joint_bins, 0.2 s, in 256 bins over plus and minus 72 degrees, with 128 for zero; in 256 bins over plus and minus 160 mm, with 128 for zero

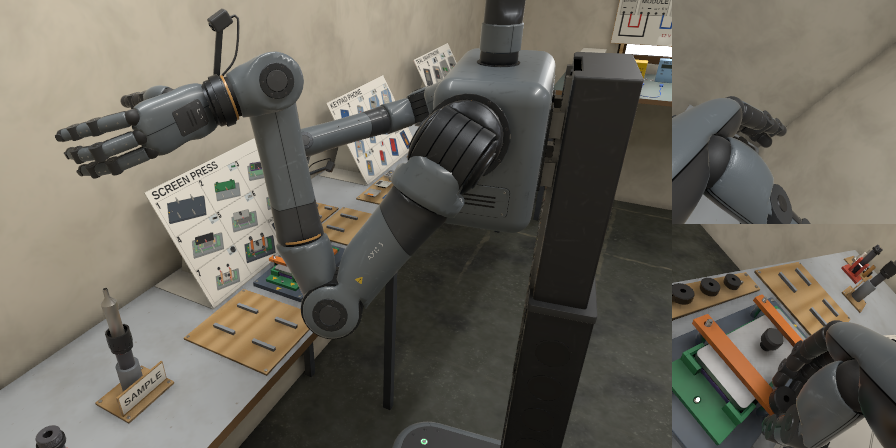R joints 39 52 -52 95 95 -64 -64, 519 -141 864, 0 -1 -100, -14 99 -1, 27, tips 16 25 124, 26 69 124, 6 69 125, -13 40 66. L joints 25 19 14 140 -23 -98 108, 483 431 1347, 98 6 -17, 9 -98 16, 96, tips 17 13 122, 29 -106 123, 6 -107 125, -18 -107 121. Torso joints 731. Base. Camera -34 920 1545, 34 -81 -48, -93 -37 -3

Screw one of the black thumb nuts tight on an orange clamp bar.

140 116 124 109 135 100 88 73 128 128 128 128 128 128 128 128 128 128 128 128 128 128 128 128 128 128 128 255 128 128 128 128 128 128 128 128 128 128 128 128 128 128 128 128
